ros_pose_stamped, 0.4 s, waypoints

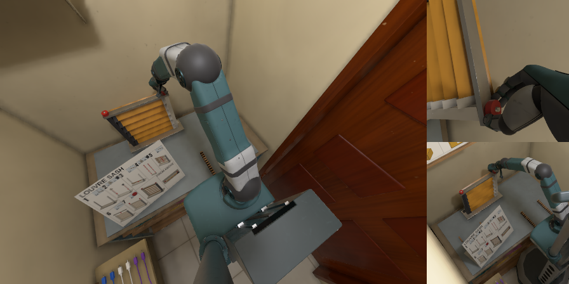R 716 66 1143, 20 -31 -93, 84 54 0, 24, tips 15 28 124, 21 68 125, 4 67 125. Base. Camera -1 140 1695, 45 -25 -86, -49 -87 0
pose: {position: {x: 0.7162, y: 0.0655, z: 1.1431}, orientation: {x: 0.473, y: 0.861, z: -0.091, w: 0.165}}
gripper: {position: 0.0243}
thumb: {thumb_x: 0.0152, thumb_y: 0.0284, thumb_z: 0.1239}
index: {index_x: 0.0206, index_y: 0.0682, index_z: 0.1253}
middle: {middle_x: 0.0040, middle_y: 0.0672, middle_z: 0.1250}
base: {forward: 0.0000, left: 0.0000, turn_left: 0.000}

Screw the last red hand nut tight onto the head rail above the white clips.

pose: {position: {x: 0.7175, y: 0.0645, z: 1.1442}, orientation: {x: 0.591, y: 0.803, z: -0.047, w: 0.065}}
gripper: {position: 0.0071}
thumb: {thumb_x: 0.0182, thumb_y: 0.0588, thumb_z: 0.1119}
index: {index_x: 0.0204, index_y: 0.0452, index_z: 0.1173}
middle: {middle_x: 0.0047, middle_y: 0.0551, middle_z: 0.1210}
